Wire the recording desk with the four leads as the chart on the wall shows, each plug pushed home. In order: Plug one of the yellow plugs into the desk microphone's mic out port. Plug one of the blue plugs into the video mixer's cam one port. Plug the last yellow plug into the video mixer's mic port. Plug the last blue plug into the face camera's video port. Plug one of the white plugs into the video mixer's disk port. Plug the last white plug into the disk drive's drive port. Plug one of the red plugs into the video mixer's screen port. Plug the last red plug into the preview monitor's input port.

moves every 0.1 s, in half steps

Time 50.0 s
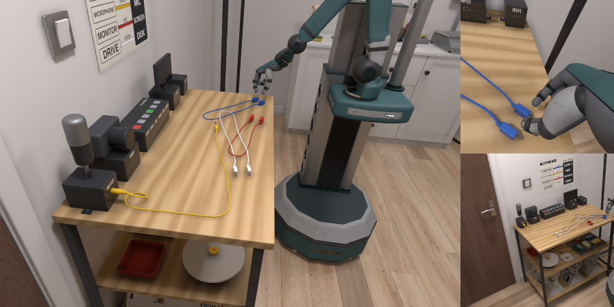C533 R537619555481592465428511568013t515528624i516567625m506544573e627501543

R474540499503498514500t500499500i500501500m500500501
R485536497t500505499i500496499m500500499
R493530496t501508498i501493498m500500497
R498524496501500503500t501509498i501491498
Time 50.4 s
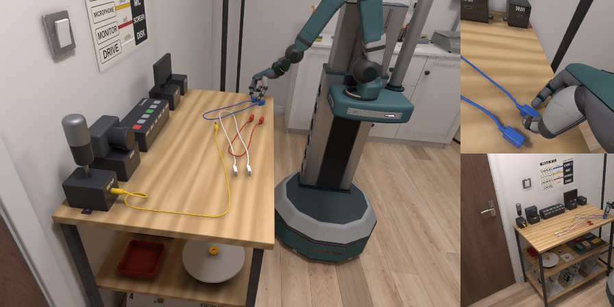C533 R534626555477591466426507567004t516533623i516562623m506544572e617503545

R498514499t500496501i499503501m500500502
R500506500500500500500t499492502i499506502m500500502
Rt499491502i499508502m500500502
Rt500502501i500499501m500500501
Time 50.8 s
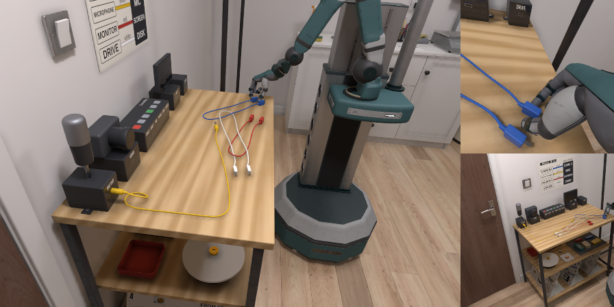C533 R534627554477591466426506567012t515527624i516565625m506544573e615504545

Rt500505500
Rt500506500m500500501
Rt500505500i500496500
Rt500504500i500496500
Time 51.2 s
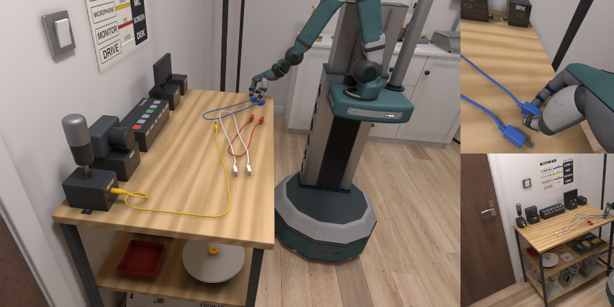C533 R534627555477591466426506567004t515534624i516562625m506543574e615504545

Rt500504500i500495500
Rt500504500i500495500
Rt500501500i500499500
Rt500504498i500495498m500500499
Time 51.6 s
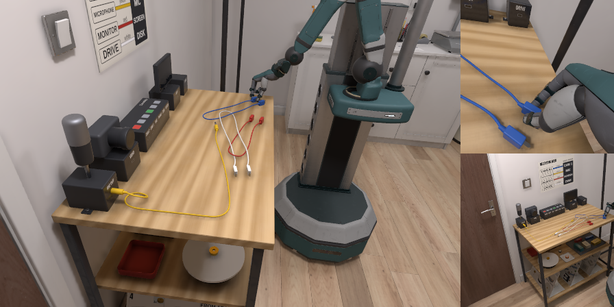C533 R534627555477591466426506567002t515535625i516560626m506544574e615504545

Rt501509497i502491497m500500497
Rt501512496i502488496
Rm500500497
Rm500500497
Rm500500497
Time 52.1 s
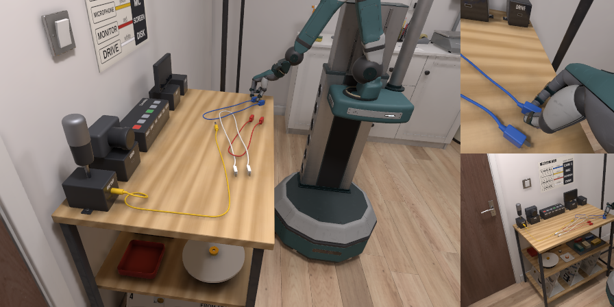C533 R534627555477591466426506567000t515537624i516559625m506544570e615504546

Rm500500497
R499498497t501512496i501488496m500500497
R498488499
R498476499t501510497i501490497m500500497
